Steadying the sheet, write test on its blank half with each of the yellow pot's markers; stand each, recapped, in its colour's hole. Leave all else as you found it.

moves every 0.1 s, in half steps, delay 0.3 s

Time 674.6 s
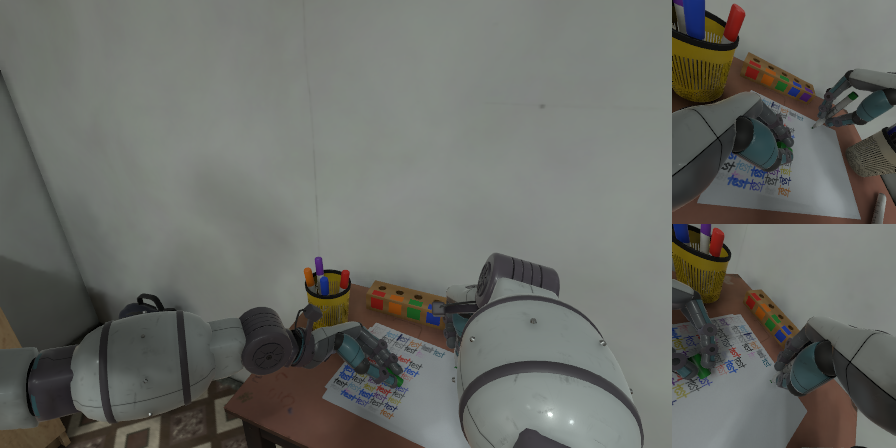C527 R556633381502600503504497600003t521545653i534567654m508571653e522568247 L521644373578553467475478406004t522455654i534433654m509428655e369590321

R499504514 L500504500500500500500
R499510504
R494510491
R492504484
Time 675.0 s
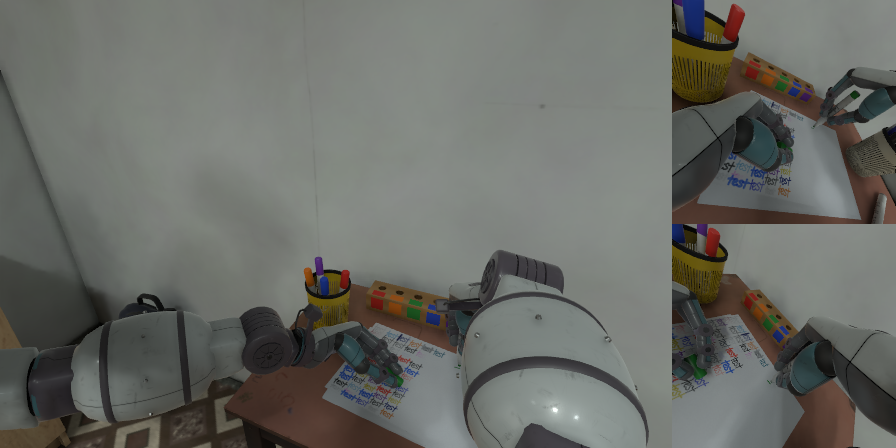C527 R556633383502600503504497600003t521545653i534567654m508571653e522567248 L521644373578553467475478406004t522455654i534433654m509428655e369590321

R489504479t501511497m500493497
R490504480t501513496i499494498
R494504485t501515496m500492497
R497504490
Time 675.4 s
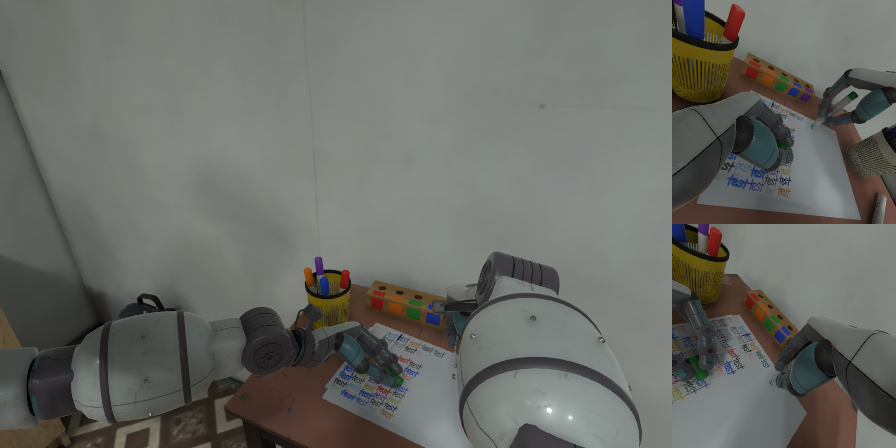C527 R555633382502600503504497600004t521545653i533567654m508571653e522568247 L521644373578553467475478406004t523455654i534433654m509428655e369590321

R502504494i498493498
R506504495m500491496
R507500498
R506496499
